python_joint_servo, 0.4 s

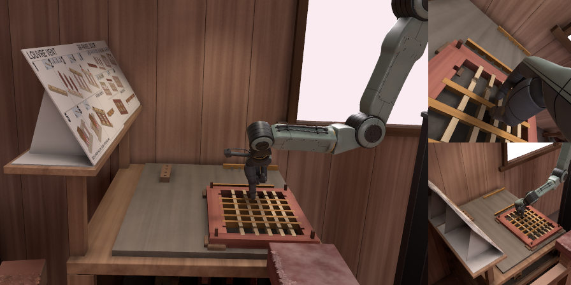R joints -9 11 82 -37 -106 99, 520 -56 71, -7 -1 -100, -14 -99 2, 7, tips 19 38 149, 21 75 150, 8 53 89, -13 49 80. Torso joints 772. Base. Camera 764 1267 592, -8 -96 -26, -100 7 5
arm.servo_j([-0.155, 0.196, 1.439, -0.645, -1.857, 1.726])
arm.gripper.move(0.007)
arm.move_thumb(0.019, 0.038, 0.149)
arm.move_index(0.021, 0.075, 0.150)
arm.move_middle(0.008, 0.053, 0.089)
arm.move_ring(-0.013, 0.049, 0.080)
torso.move(0.772)
base.move(0.000, 0.000, 0.000)

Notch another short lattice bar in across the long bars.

arm.servo_j([0.014, 0.143, 1.531, -0.690, -1.777, 1.566])
arm.gripper.move(0.009)
arm.move_thumb(0.020, 0.036, 0.148)
arm.move_middle(0.007, 0.053, 0.090)
